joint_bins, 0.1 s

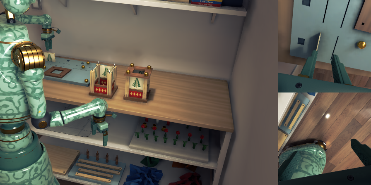R joints 6 -1 11 102 136 123 126, 371 -297 681, 0 0 -100, 0 -100 0, 110. L joints 93 76 -94 69 122 -96 -29, 456 597 916, 0 -1 -100, -78 -62 0, 32. Torso joints 306. Base. Camera -242 -1365 1625, 56 68 -47, 79 -61 6

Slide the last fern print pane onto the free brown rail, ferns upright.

128 128 128 128 128 128 128 255 124 126 128 122 128 132 121 74 128 128 128 128
